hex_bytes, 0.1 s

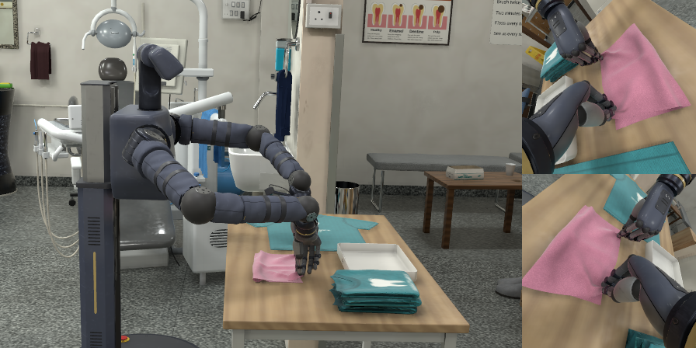R 136 679 1860, -1 99 -12, 14 12 98, 0, tips 15 41 125, 22 51 126, 5 43 124, -12 47 121, -28 49 110. L 139 679 2037, -2 99 12, -16 -12 98, 0, tips 16 -50 123, 23 -57 127, 5 -41 121, -13 -47 122, -27 -49 109. Base. Camera 705, 1 21 98, 100 -3 0

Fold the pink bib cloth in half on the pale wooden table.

8068057F086F7F67EAFFF8008008008008008008008008008008008008008008008058017F278D800818FFF800800800800800800800800800800800800800800800800800800
